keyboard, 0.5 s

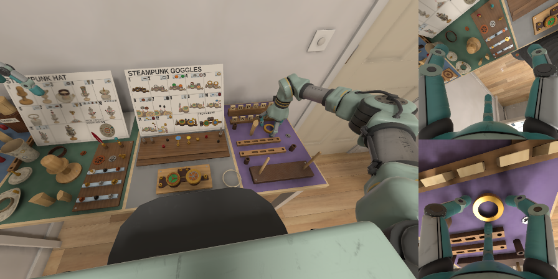R 310 572 519, 0 100 0, 81 0 -59, 70, tips 0 -43 147, 37 22 147, -37 22 147. L -473 203 287, 0 100 0, 99 0 14, 142, tips 0 82 147, 71 -41 147, -71 -41 147. Base. Head -8 52. Camera 1387, 0 79 61, 100 0 0

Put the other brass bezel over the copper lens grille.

R> r1 x12 thumb 0 8 0 index -6 -3 0 middle 5 -3 0
